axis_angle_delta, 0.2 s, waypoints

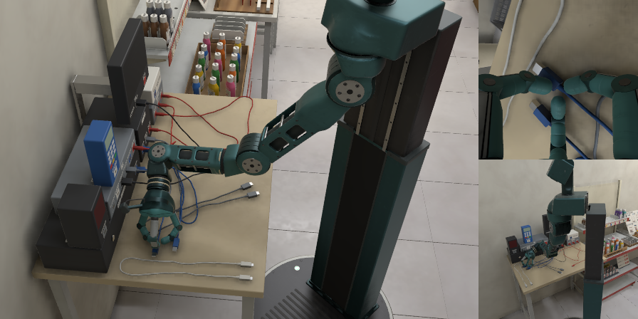R 481 -250 5, 34 35 -87, -62 -62 -48, 17, tips 0 -17 136, 14 8 137, -14 8 136. Base. Camera 957 580 1220, -49 -53 -69, -74 67 1

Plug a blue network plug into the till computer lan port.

position: 0.0 -0.1 -0.8; rotation: -0.68 -0.44 -0.59 0.2; gripper: 1.7; thumb: 0.0 0.0 0.0; index: 0.0 0.0 0.0; middle: 0.0 0.0 0.1
